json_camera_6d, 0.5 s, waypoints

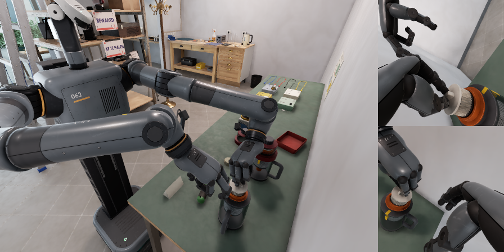R 48 156 465, 8 76 64, 86 28 -43, 76, tips 17 1 124, 28 92 125, 6 93 124, -13 40 67. L 163 178 549, 6 98 21, 73 -19 66, 0, tips 16 -35 123, 24 -53 125, 6 -44 66, -13 -42 58. Camera 686, 0 -83 -56
{"right": {"position": [0.048, 0.156, 0.465], "rotation": [0.508, -0.586, 0.631, 0.858, 0.278, -0.432], "gripper": 0.076, "thumb": [0.017, 0.001, 0.124], "index": [0.028, 0.092, 0.125], "middle": [0.006, 0.093, 0.124], "ring": [-0.013, 0.040, 0.067]}, "left": {"position": [0.163, 0.178, 0.549], "rotation": [-0.683, -0.114, 0.722, 0.728, -0.189, 0.659], "gripper": 0.000, "thumb": [0.016, -0.035, 0.123], "index": [0.024, -0.053, 0.125], "middle": [0.006, -0.044, 0.066], "ring": [-0.013, -0.042, 0.058]}}

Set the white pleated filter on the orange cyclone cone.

{"right": {"position": [0.049, 0.156, 0.465], "rotation": [0.508, -0.586, 0.632, 0.858, 0.278, -0.432], "gripper": 0.076, "thumb": [0.017, 0.001, 0.124], "index": [0.028, 0.092, 0.125], "middle": [0.006, 0.093, 0.124], "ring": [-0.013, 0.040, 0.067]}, "left": {"position": [0.164, 0.192, 0.566], "rotation": [-0.686, -0.049, 0.726, 0.726, -0.118, 0.677], "gripper": 0.000, "thumb": [0.018, -0.041, 0.122], "index": [0.024, -0.048, 0.124], "middle": [0.006, -0.044, 0.066], "ring": [-0.013, -0.042, 0.058]}}
